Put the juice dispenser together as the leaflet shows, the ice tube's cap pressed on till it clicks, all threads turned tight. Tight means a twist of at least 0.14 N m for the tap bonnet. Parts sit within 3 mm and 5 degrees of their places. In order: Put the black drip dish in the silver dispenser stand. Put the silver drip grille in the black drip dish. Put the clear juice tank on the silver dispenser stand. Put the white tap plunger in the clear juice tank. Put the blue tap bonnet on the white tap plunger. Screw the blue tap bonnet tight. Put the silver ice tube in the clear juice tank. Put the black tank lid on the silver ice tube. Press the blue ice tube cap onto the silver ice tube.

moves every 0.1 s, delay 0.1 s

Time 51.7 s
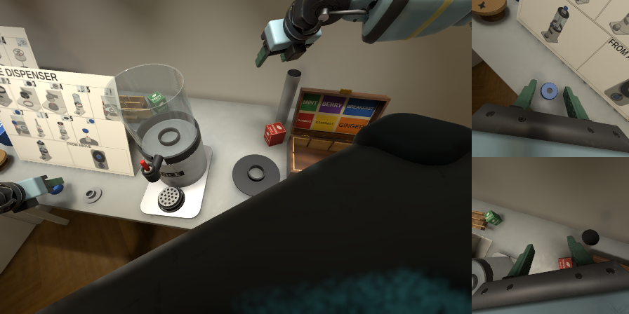C556 R523569374478581555593500537065e608522319 L357631313474578557591500541053e376584204

L500509500
L500503500
L500500500500500500493
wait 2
L500489500500500500504
L502477500
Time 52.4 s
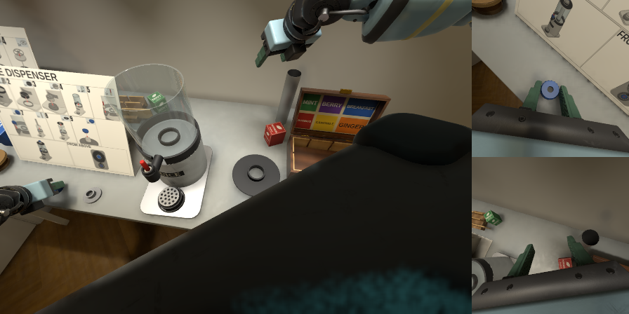C556 R523569374478581555593500537065e608522319 L357632313474577558591500541035e377585204

L511468498
L523465497499499500500
L532464497499497500500
L538467496500496500500
L541470495500496500500
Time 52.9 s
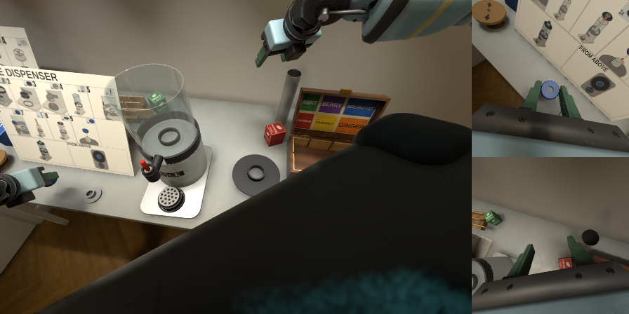C556 R523569374478581555593500537065e608522319 L370614311472577557590500544035e375582204

L542470495500496500500
L542469496500496499500
L541469496499497499500
L541470496499497500500
L542470496500496500500e506495531
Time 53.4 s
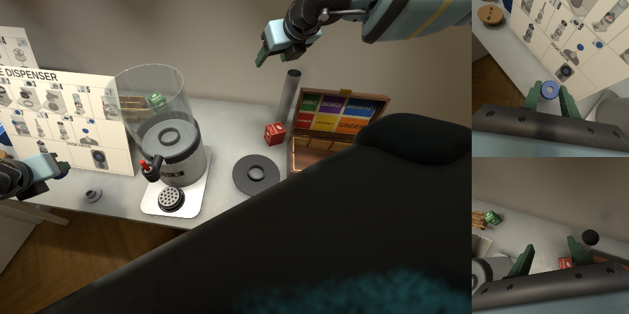C556 R523569374478581555593500537065e608522319 L393597308469578555587500550035e377582214

L542469496500496500500e502483534
L542469496499496500500e500472537
L542470496499496500500e501466539
L543472496499497499500e504463540
L544475496499497499500e509462541
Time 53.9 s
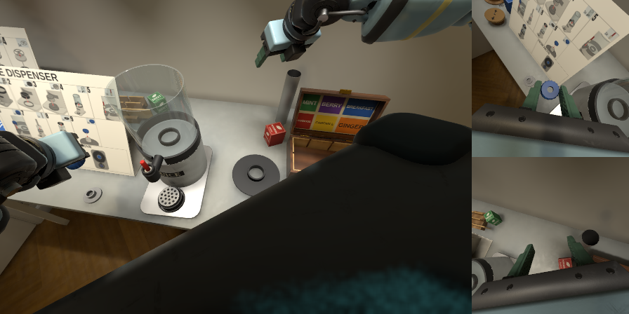C556 R523569374478581555593500537065e608522319 L416580306465577553583500556035e379567234

L546478495499496500500e514458542
L548482495500496500500e518450541
L550487495500496499500e523447539
L549493495499496499500e530453536
L546498495499496500500e533462532
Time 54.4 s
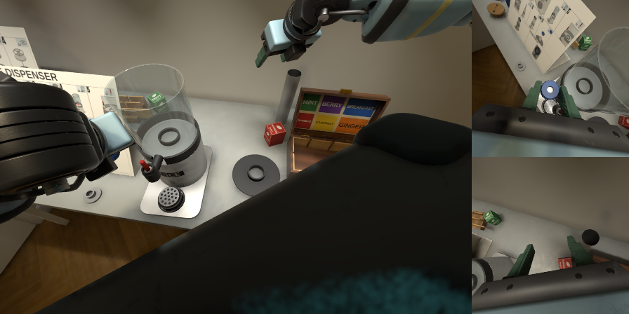C556 R523569374478581555593500537065e608522319 L443571303461577550578500562035e390542255

L530509497e524478520
L514518498e510490508
L504514499e502493501
L501505500500500499500e500491499
L500501500e499490498
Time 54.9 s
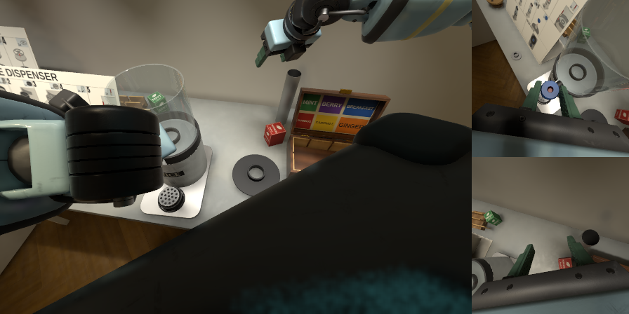C556 R523569374478581555593500537065e608522319 L451577302460577549577500564035e397534261

Le500492499
Le500491499
Le500491499
hold
hold
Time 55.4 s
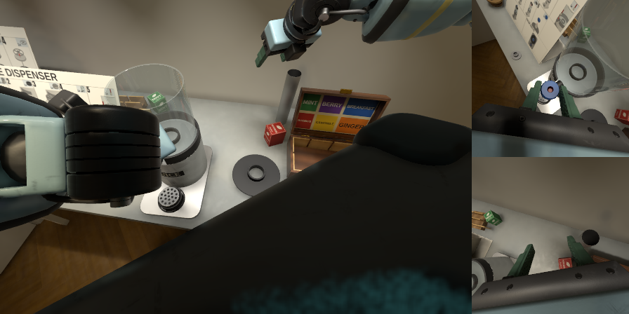C556 R523568374478581555593500537065e608522319 L451576302460577549577500564035e397529260

hold
L500501501e502497500
L501503501e502492500
L501505501e502492500
L500507500499500500500e502495500
L500505500e501497500
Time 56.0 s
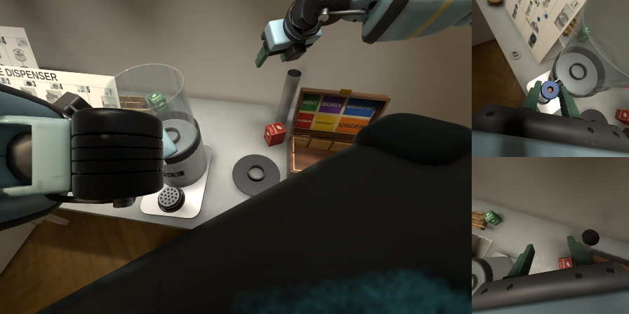C556 R523569374478581555593500537065e608522319 L451578302460577549577500564035e398526260

hold
hold
hold
L500503500e501498500
L500507500e501496500
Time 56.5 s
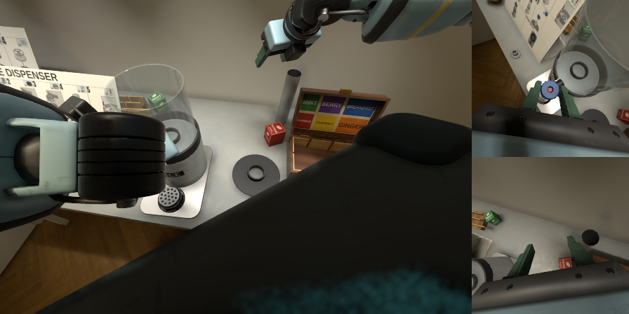C556 R523569374478581555593500537065e608522319 L451580302460578548577500564035e398526260

L500508500e501494500
L500506500e502494500
L500504500e501496500
L500503500
hold
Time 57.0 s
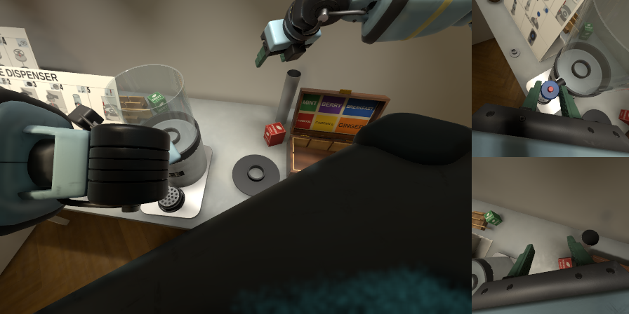C556 R523569374478581555593500537065e608522319 L451583302460578548577500564035e399524260

hold
hold
L500500500500508500500
L500500500500518500500
L500500500500528500500
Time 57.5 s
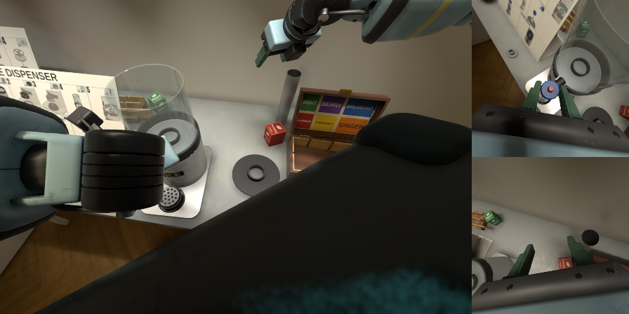C556 R523569374478581555593500537065e608522319 L451583302467578553585500553035e395524257

L501500500500536500500e467499467
L501500500500539500500
L501501500500540500500
L502501500500539499500e471504458
L502501500500538499500
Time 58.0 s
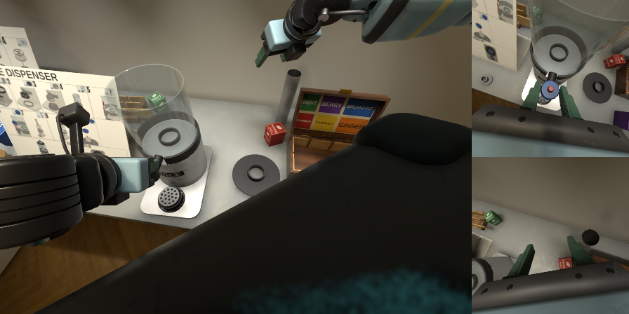C556 R523569374478581555593500537065e608522319 L452583303509578562599500485035e378525237

L501501500500534500500e486494471
L501501500500530500500
L501501500499527499500e494495486
L500501500500526499500
L500500500500525500500
